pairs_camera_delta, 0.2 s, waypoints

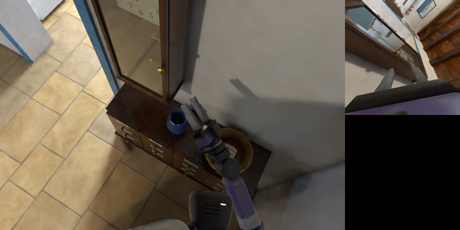R 59 -38 874, -51 -85 -9, -51 39 -77, 54. Camera 2191, 2 -38 -92

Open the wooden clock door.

position x=-26 y=-19 z=-4 rotation rx=-4.7 ry=-10.0 rz=+13.8
